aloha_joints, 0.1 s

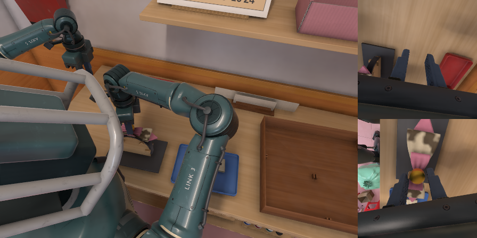R joints 118 -9 -99 89 -61 79 137, 321 136 176, -1 0 -100, 70 72 -1, 34. L joints 147 75 -126 109 -72 104 -35, 368 390 237, 0 1 -100, 92 40 1, 30. Torso joints 357. Base. Camera 43 -272 783, 51 37 -77, 60 -80 1
[2.558, 1.315, -2.191, 1.902, -1.253, 1.822, -0.604, 0.27, 2.062, -0.155, -1.720, 1.547, -1.059, 1.375, 2.386, 0.31, 0.357, 0.000, 0.000, 0.000]

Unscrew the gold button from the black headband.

[2.558, 1.315, -2.191, 1.902, -1.253, 1.822, -0.605, 0.27, 2.115, -0.166, -1.773, 1.543, -0.991, 1.326, 2.796, 0.31, 0.357, 0.000, 0.000, 0.000]
